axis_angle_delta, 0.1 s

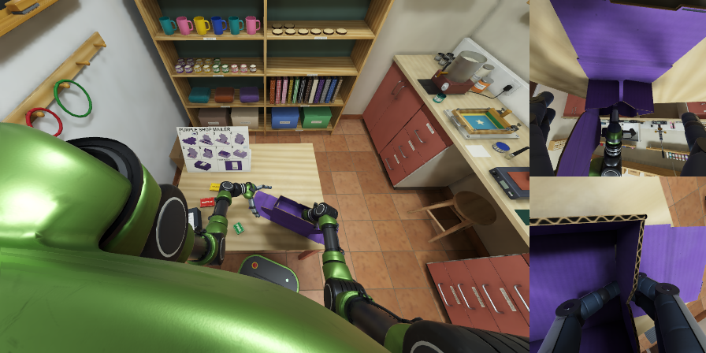R 435 -107 815, -1 -20 -98, -4 -98 20, 0, tips 0 -3 140, 12 9 144, -12 10 145. L 443 170 877, 0 -79 -62, 100 -4 4, 126, tips 0 92 134, 12 -89 137, -12 -89 137. Base. Camera 92 26 1812, 47 19 -86, 38 -93 0

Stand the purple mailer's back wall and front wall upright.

right position: -0.2 0.1 -0.7; rotation: 0.90 0.44 0.03 0.5; thumb: 0.0 1.5 -0.9; index: 0.0 -1.7 -0.8; middle: 0.0 -2.0 -0.9
left position: 0.1 0.3 0.4; rotation: -0.32 0.73 -0.60 0.3; thumb: 0.0 -0.2 0.2; index: 0.0 0.0 -0.1; middle: 0.0 0.0 0.0
base: 0.0 0.0 0.0
